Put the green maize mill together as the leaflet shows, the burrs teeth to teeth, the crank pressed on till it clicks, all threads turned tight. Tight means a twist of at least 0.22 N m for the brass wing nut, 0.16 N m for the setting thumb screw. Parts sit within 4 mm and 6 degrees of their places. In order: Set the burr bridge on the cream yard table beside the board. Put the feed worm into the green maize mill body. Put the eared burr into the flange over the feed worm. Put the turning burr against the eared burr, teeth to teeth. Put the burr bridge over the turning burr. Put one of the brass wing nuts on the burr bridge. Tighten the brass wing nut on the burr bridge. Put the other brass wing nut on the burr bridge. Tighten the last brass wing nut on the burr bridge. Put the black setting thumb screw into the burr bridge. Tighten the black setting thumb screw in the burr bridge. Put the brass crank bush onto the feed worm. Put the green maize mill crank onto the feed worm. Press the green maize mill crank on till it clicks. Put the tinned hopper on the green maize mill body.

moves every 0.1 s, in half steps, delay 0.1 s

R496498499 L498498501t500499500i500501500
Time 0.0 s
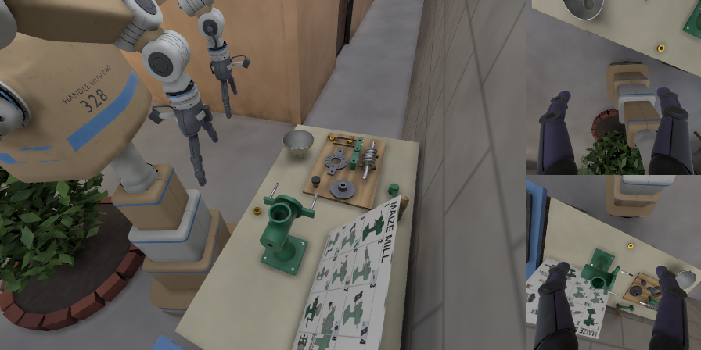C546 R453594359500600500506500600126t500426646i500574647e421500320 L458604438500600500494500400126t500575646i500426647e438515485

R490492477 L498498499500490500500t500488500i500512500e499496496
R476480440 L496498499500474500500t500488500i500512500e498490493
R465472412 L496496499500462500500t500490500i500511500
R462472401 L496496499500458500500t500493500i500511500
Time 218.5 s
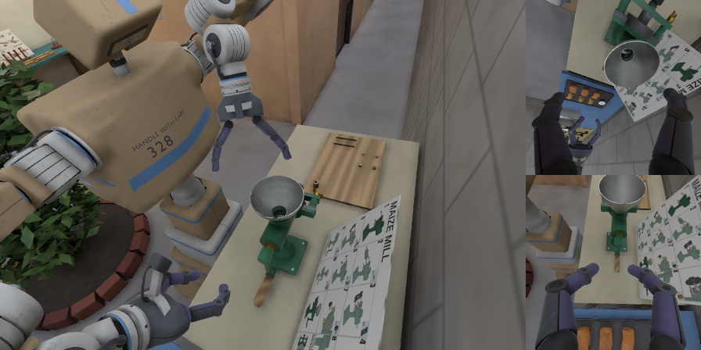C546 R459606289529574561590501456043t500470646i500530647e385553265 L480593350504592461600499508126t500582642i500419643e489530430

hold
hold
hold
hold
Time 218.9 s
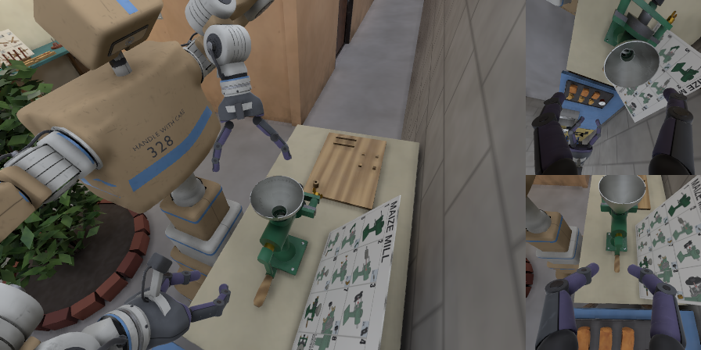C546 R459606289529574561590501456043t500470646i500530647e385554265 L480593350504592461600500508126t500582642i500419643e489530430

hold
hold
hold
hold
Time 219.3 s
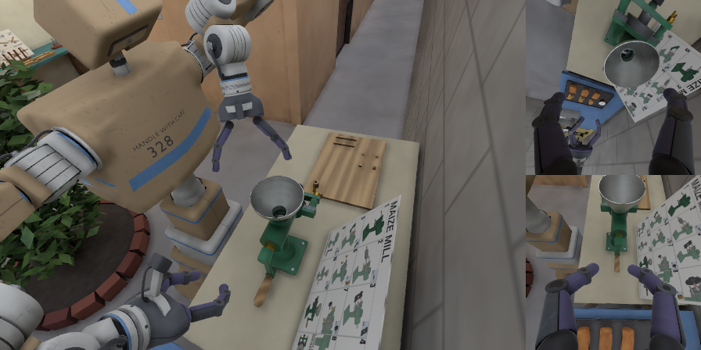C546 R459606289529574561590501456043t500470646i500530647e385554265 L480593350504592461600500508126t500582642i500419643e489530430

done
